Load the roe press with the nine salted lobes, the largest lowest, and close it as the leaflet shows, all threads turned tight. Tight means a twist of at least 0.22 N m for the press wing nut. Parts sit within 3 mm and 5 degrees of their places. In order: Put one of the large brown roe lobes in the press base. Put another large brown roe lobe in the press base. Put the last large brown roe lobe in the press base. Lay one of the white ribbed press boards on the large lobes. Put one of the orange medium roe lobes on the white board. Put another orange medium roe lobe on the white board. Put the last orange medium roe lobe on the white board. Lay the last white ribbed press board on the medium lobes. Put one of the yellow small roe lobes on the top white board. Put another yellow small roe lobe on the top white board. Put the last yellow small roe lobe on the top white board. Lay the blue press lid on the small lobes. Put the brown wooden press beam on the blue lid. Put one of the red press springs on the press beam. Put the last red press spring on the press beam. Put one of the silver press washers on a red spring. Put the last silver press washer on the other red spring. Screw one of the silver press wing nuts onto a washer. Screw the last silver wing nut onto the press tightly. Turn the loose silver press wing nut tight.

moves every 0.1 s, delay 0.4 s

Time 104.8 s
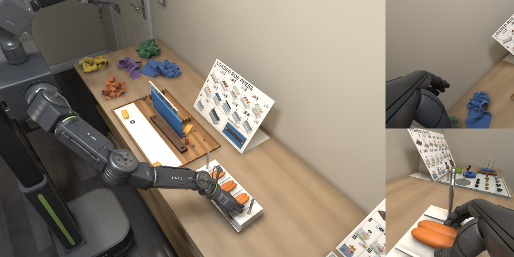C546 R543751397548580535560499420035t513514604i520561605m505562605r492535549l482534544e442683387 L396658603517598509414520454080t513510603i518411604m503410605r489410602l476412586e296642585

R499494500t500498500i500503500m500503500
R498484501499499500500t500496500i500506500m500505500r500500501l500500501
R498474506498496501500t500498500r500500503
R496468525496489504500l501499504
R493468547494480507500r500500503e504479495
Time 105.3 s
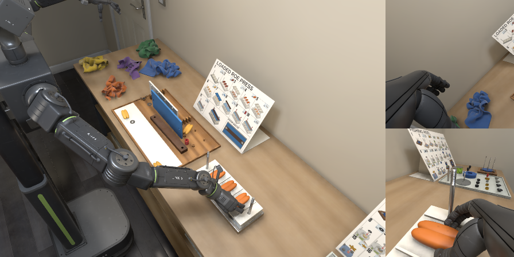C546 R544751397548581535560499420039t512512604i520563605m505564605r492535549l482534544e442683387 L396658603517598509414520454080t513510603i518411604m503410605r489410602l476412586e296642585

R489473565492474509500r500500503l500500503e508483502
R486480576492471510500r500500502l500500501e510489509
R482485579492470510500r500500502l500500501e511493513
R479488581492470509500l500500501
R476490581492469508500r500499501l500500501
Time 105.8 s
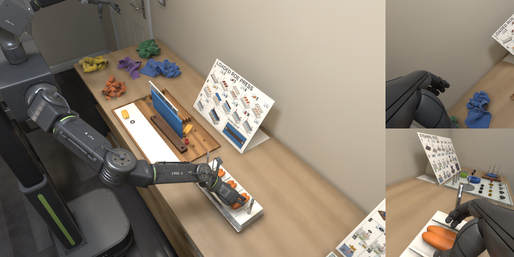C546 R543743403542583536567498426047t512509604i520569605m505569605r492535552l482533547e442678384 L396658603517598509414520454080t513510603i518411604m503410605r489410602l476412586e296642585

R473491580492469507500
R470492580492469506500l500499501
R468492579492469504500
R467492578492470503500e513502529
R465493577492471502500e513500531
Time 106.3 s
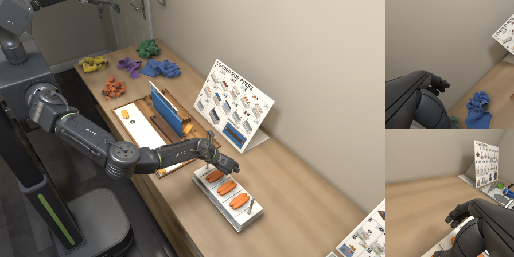C546 R536737434516591537590501457047t512509604i520569605m505569605r492534555l482533549e446674388 L396658603517598509414520454080t513510603i518411604m503410605r489410602l476412586e296642585

R462492576491472501500e513500534
R460492575491473500500e512501536
R458492574491475498500e511502539
R456493573491476498500e510502543
R454492572491478497500e508502545
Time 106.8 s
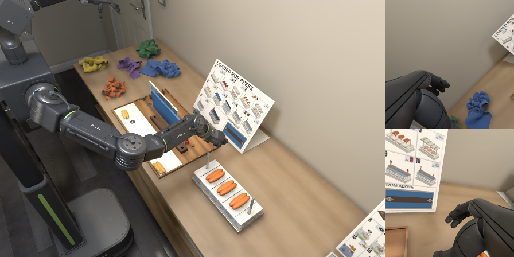C546 R523734465496596528600505497047t512509604i520569605m505569605r492534555l482532550e451675398 L396658603517598509414520454080t513510603i518411604m503410605r489410602l476412586e296642585

R452492571491480496500e507501549
R450493569491482495500e505501553
R448493568491484495500e502500555
R447493566491486494500e499499559
R445493565490488493500
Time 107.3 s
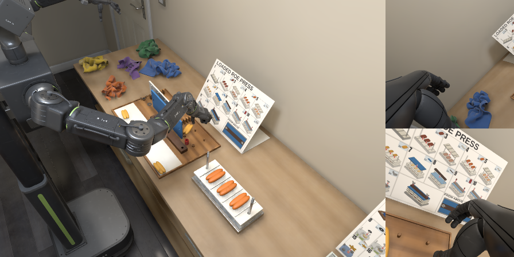C546 R507732494491599513595505531047t512509604i520569605m505569605r492534555l482532550e455675413 L396658603517598509414520454080t513510603i518411604m503410605r489410602l476412586e296642584

R443494564490490493500
R441496563490491492500e485493570
R440499560492494492500e481485572
R443503554493497492500e477477571
R454510541495500493500e477480557
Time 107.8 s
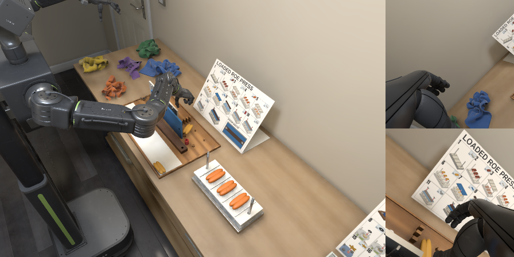C546 R487729521497600498586503550047t512509604i520569605m505569605r492534555l482532550e456675435 L396658603517598509414520454080t513510603i518411604m503410605r489410602l476412586e296642585

R467514527e479492544
R482513513499501497500e486500524
R491507505
hold
hold
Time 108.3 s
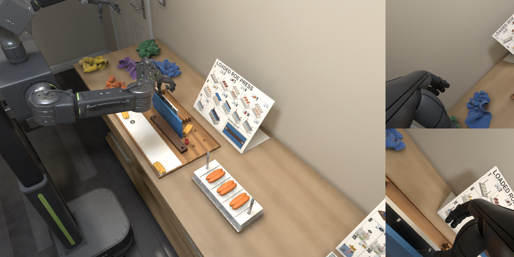C546 R464730544508599487582501557047t512509604i520569605m505569605r492534555l482532550e449670462 L396658604517598509414520454080t513510603i518411604m503410605r489410602l476412586e296642584

hold
hold
Rt500506500i500494500m500494500
Rt500512500i500489500m500489500
Rt500512500i500488500m500488500
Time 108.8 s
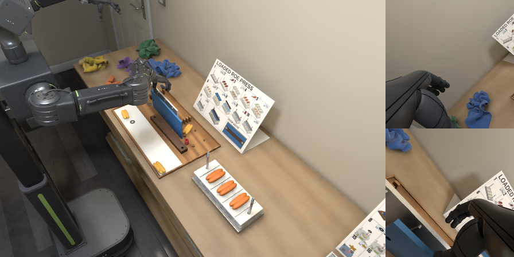C546 R460733548510598485583500556047t512509604i520569605m505569605r492534555l482532550e445670467 L396658603517598509414520454080t513510603i518411604m503410605r489410602l476412586e296642585

Rt501501500i500499500m500499500
Rt501505499i499497500m500497499r500500499l501501499
Rt500502500i500497500m500497500r500500501l501500500
Rt500503500r500500501
Rt500499500i500499500m500499500
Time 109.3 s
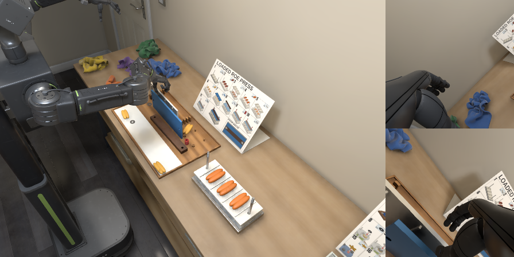C546 R460733548510598486583500556028t512519604i520559605m505559605r492534555l482532550e445670467 L396658603518598509414520454080t513510603i518411604m503410605r489410602l476412586e296642584

Rt500505499i499497499m500497499r500500499l500500499
Rt499500500i500499500m500499500r499500500l500501500
R500503498t500504499i500498499m500497499r500500499l500500499
R499510499t501505499i500497499m500497499r500500497l500500498
R499516499t500499500i500501500m500501500r500500501l500500501
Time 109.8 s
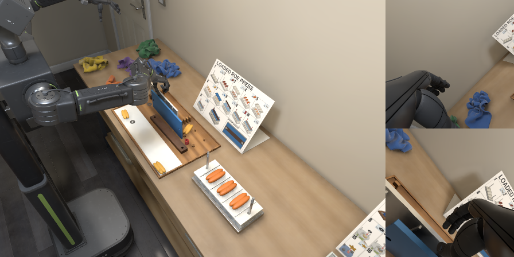C546 R460733548510598486583500556021t513522604i520556605m505556605r492534556l482532550e445670467 L396658603518598509414520454080t513510603i518411604m503410605r489410602l476412586e296642584

R499519499t500502500i500499500m500499500r500501500l500501500
R499516499t500497501i500502501m500502501r500500502l500500501
Rt500498501
hold
Rm500501500
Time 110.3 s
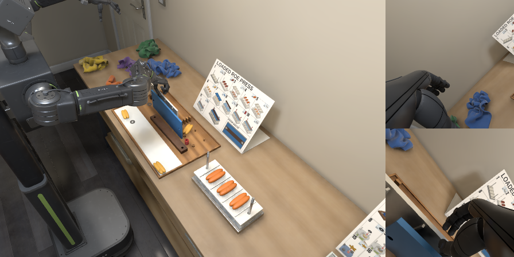C546 R460736548510598485583500556015t513526603i520554604m505553604r492534555l482533549e445671468 L396658603518598509414520454080t513510603i518411604m503410605r489410602l476412586e296642585

hold
hold
hold
hold
R500499497
hold
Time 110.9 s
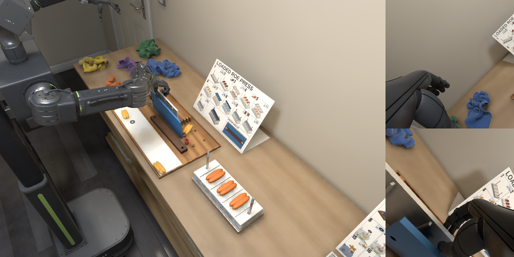C546 R460740548510598486583500556019t513524604i520555605m505555605r492534556l482533550e444674468 L396658603518598509414520454080t513510603i518411604m503410605r489410602l476412586e296642585

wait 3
Rt500505500i500496500m500495500
hold
Rt500505500i500495500m500495500
Rt500504500i500495500m500495500
Rt500504500i500495500m500495500
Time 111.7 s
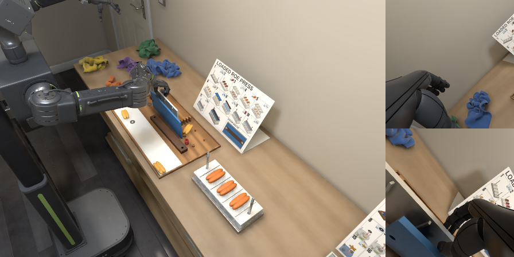C546 R460740548510598486583500556018t513524604i520555605m505555605r492534556l482533550e444674468 L396658603518598509414520454080t513510603i518411604m503410605r489410602l476412586e296642585

Rt500504500i500495500m500495500
Rt500502499i500499499m500499499
Rt502517494i498493497m499493496r500500499l500500499
Rt504531484i497486493m498486492r500500497l500500498
Rt506538475i496481490m498481488l501500498
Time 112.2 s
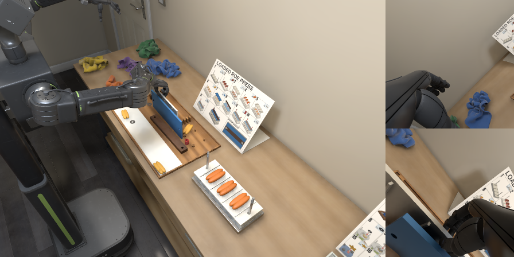C546 R460740548510598486583500556006t513529605i520548606m506547606r492534556l482533550e444674468 L396658603518598509414520454080t513510603i518411604m503410605r489410602l476412586e296642585

Rt506537476i496480490r500500497l501501498
R499497498i495480490m495480488l501501498
R499490498r500500498l500500498
R500480498r500500498l500500498
R500469499e505482499
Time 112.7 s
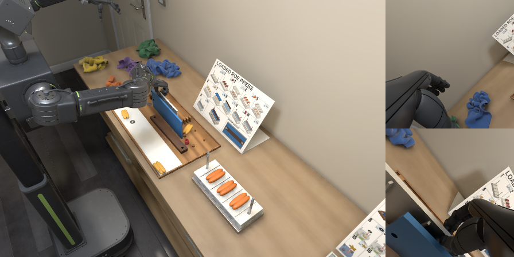C546 R460740548510598486583500556002t514533604i520547605m507547605r492534553l482533548e444674468 L396658603517598509414520454080t513510603i518411604m503410605r489410602l476412586e296642585

R499460499r500500498l500500498e506472500
R499456499e505462503
R499455498e504457502
R500454498r500501499l500501499e502455502 Le502498500
R500451498e500455501
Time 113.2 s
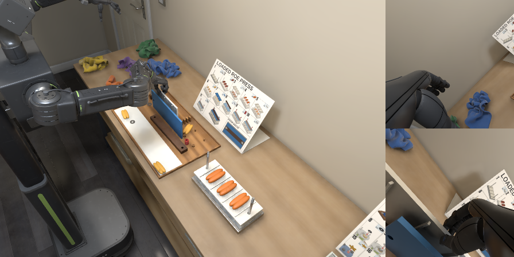C546 R460734548510598486583499556002t513532604i520546605m506547605r492533550l482534545e445671467 L396658603517598509414520454080t513510603i518411604m503410605r489410602l476412586e296642584

R503446495504502502500e502452494
R508441491511506505500e507454481
R513442485519511508500r499501499l500501500e514464465
R517448480526515512500e519479454
R520458476530517514500e521493447
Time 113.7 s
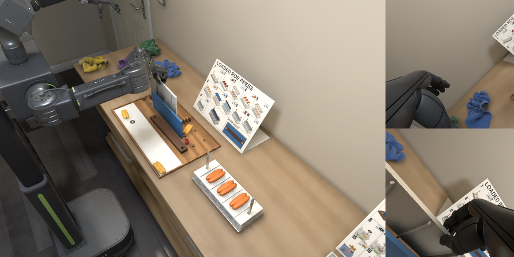C546 R460716548510598486583499556001t513532604i520547605m506547605r492534548l482534543e447655467 L396658603517598509414520454080t513510603i518411604m503410605r489410602l476412586e296642584

R520466475532518516500
R520472475533518517500
R519477475533518518500
R519481475533517519500
R518484475533516520500
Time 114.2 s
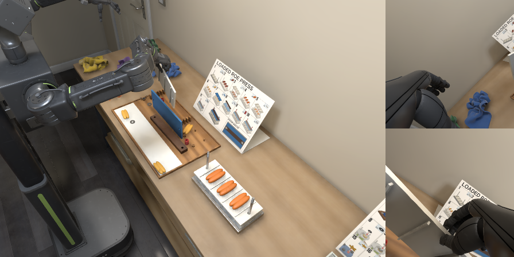C546 R465697543498599514591496541001t513532604i520547605m506547605r491535547l482535543e452642454 L396658603518598509414520454080t513510603i518411604m503410605r489410602l476412586e296642584

R517487475532516521500
R517488475532515521500
R516490475532515522500
R516491475532514522500
R515493475532513523500
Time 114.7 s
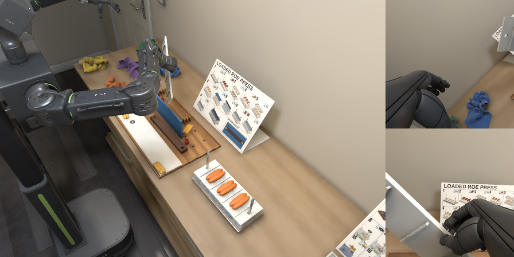C546 R472688536483580558598507518001t513532604i520547605m506547605r491535547l482535543e458648431 L396658603518598509414520454080t513510603i518411604m503410605r489410602l476412586e296642584

R515493475531513524500e492524465
R514494475531512524500e490524467
R513495476531512525500
R513496476531511525500e486535473
R513497475531510526500e483543477
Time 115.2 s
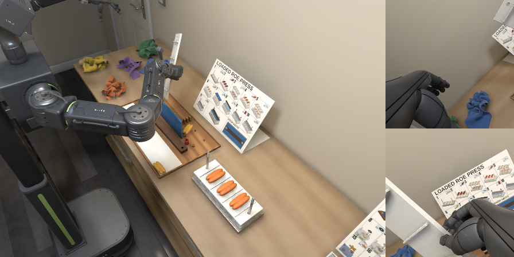C546 R479683528479541589594532507001t513532604i520547605m506546605r491535547l482535543e458660413 L396658603518598509414520454080t513510603i518411604m503410605r489410602l476412586e296642584

R513497474531510526500e480549480
R514496473530510527500e477551484
R514497472530509527500e474553488
R515496472530509527500e472553492
R516497470530509528500e470552495
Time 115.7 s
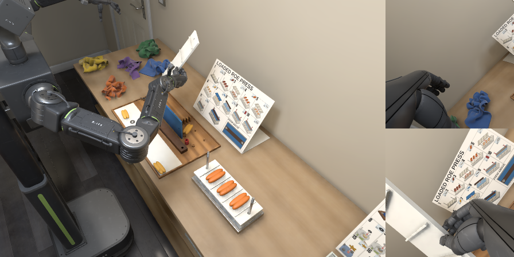C546 R485680519488495599580559512002t513532604i520547605m506546605r491535547l482535543e453671401 L396658603517598509414520454080t513510603i518411604m503410605r489410602l476412586e296642584

R516497467530508528500e468550499
R517497464529508529500e466547500
R518497460529508529500e465544502
R520497454528508530500e465540503
R523497447527507531500e465537504
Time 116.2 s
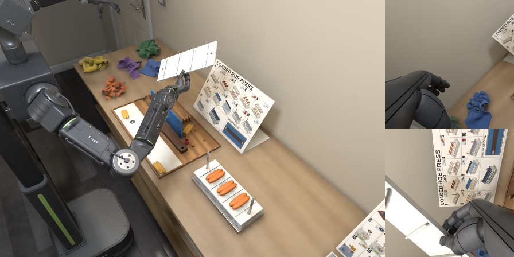C546 R491678508509456590556577532002t513532604i520546605m506546605r491535547l482535543e443691396 L396658603517598509414520454080t513510603i518411604m503410605r489410602l476412586e296642584

R525498438525507530500e465534506
R527500430521507529500e469524499
R527503424513507525500
R527506420504506518500
R526508419494505511500
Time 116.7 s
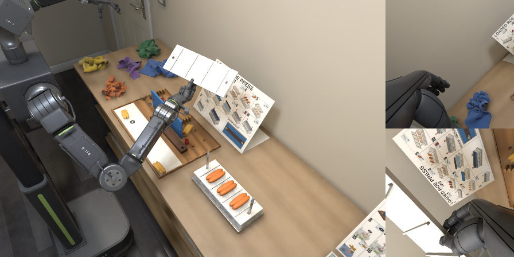C546 R501677490541438567527578556002t513532604i520546605m506546605r491535547l482535543e430707395 L396658603517598509414520454080t513510603i518411604m503410605r489410602l476412586e296642584

R525510418487504505500i495479489r500501499
R523513419481503502500
R521517419478502502500
R519522421475502502500
R516527422474502502500
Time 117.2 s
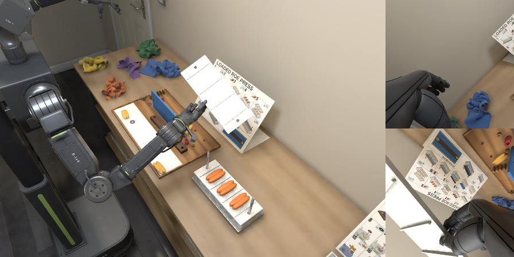C546 R513680459563447556510578562002t513532604i520546605m506546605r491535547l482535543e420710388 L396658603518598509414520454080t513510603i518411604m503410605r489410602l476412586e296642584

R514534425474502502500
R511541430474502502500
R509549440477502501500
R506557455482502501500
R503557471489501501500
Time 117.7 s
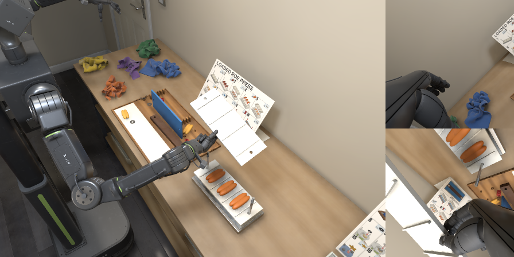C546 R521690427567468567509593535002t514532604i520547605m506546605r491536547l482535543e418700375 L396658603517598509414520454080t513510603i518411604m503410605r489410602l476412586e296642584

R500551486
R499537495497500500500
R498521500
hold
hold
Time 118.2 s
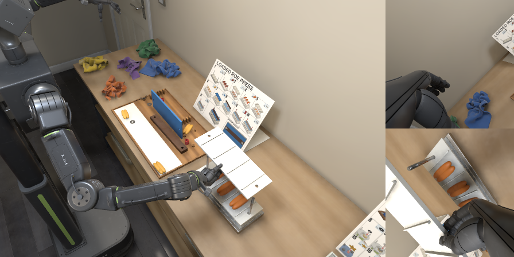C546 R525711407569488571507599510002t514532604i520547605m506546605r491536547l482535543e417697372 L396658603517598509414520454080t513510603i518411604m503410605r489410602l476412586e296642584

hold
hold
hold
R499499500501500499500
R499501500500501498500
R498505500498501497500
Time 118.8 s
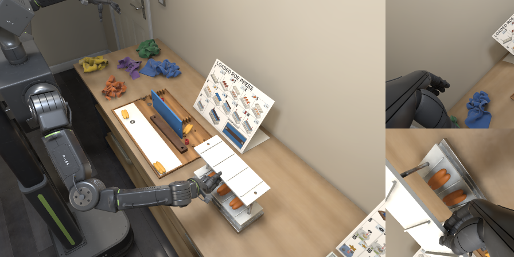C546 R524719406569489571507599508002t514532604i520547605m506546605r491536547l482535543e416700374 L396658603517598509414520454080t513510603i518411604m503410605r489410602l476412586e296642584

R498509500495502497500
R498511501494502497500t504537477m498482489
R498512501494502497500
R498512501
R498509500
hold
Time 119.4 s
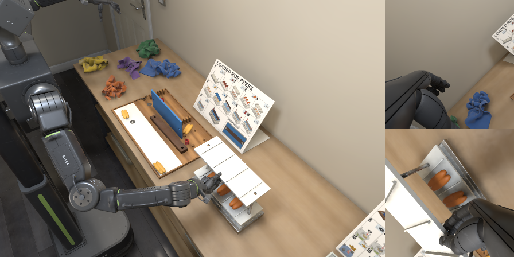C546 R524720406570489571509599506002t514532604i520547605m506546605r491536547l482535543e416701374 L396658603517598509414520454080t513510603i518411604m503410605r489410602l476412586e296642584

hold
hold
hold
hold
hold
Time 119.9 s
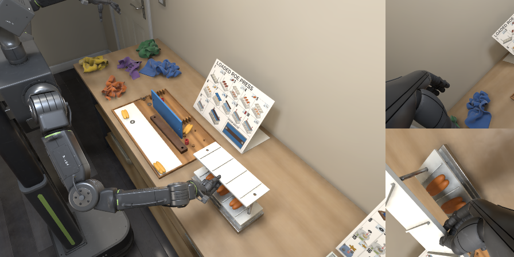C546 R524725406571492570511599501002t513532604i519546605m505546605r491536547l482535543e415703375 L396658603517598509414520454080t513510603i518411604m503410605r489410602l476412586e296642584

R498498501
hold
hold
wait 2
R498499500500501499500
R498499500501503499500
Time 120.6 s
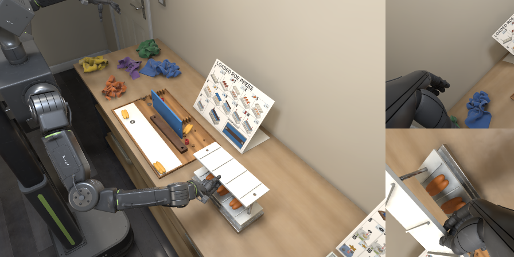C546 R524725406571492570511599501002t513532604i519546605m505546605r491536547l482535543e415703375 L396658603517598509414520454080t513510603i518411604m503410605r489410602l476412586e296642584

R498499500501504499500
R498499499502504499500
hold
hold
R499498500
hold
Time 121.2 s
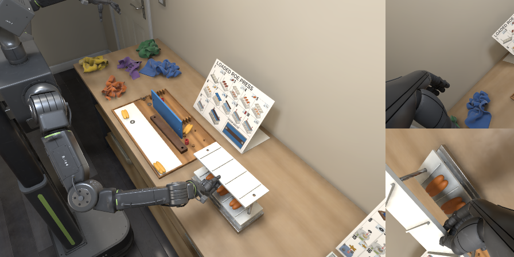C546 R524725406573491568511599501002t513532604i519546605m505546605r491536547l482535543e414703375 L396658603517598509414520454080t513510603i518411604m503410605r489410602l476412586e296642584

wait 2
R499501500t504537477
R499504500500499499500
R499507500
R499507500
R498505500
hold
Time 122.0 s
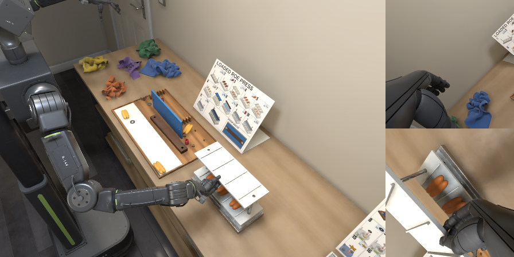C546 R524725406574490567512599502002t513532604i519546605m505546605r491536547l482535543e413704375 L396658603517598509414520454080t513510603i518411604m503410605r489410602l476412586e296642584

R498500500
hold
hold
R499505500501500500500
R499511499502500501500
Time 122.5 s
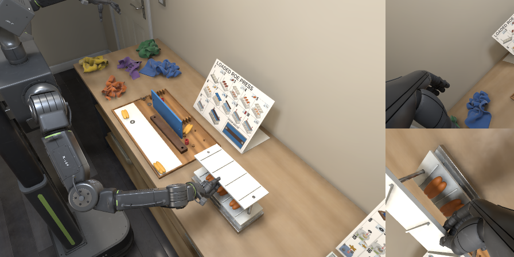C546 R524728406573490568512599501002t513532604i519546605m505546605r491536547l482535543e413705376 L396658603517598509414520454080t513510603i518411604m503410605r489410602l476412586e296642584

R499518499
R499521499
R499522500
R499523500
R499523500
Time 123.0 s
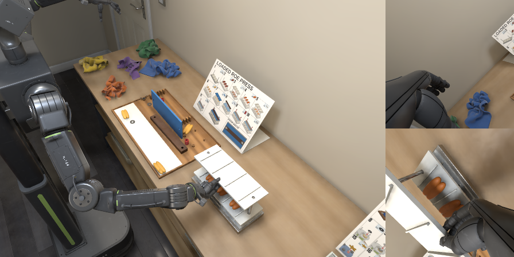C546 R524730406573490567512599502002t512532604i519546605m505546605r491536547l482535543e414705377 L396658603517598509414520454080t513510603i518411604m503410605r489410602l476412586e296642584

R499523500
R498520500
R499515500
R498509500
hold
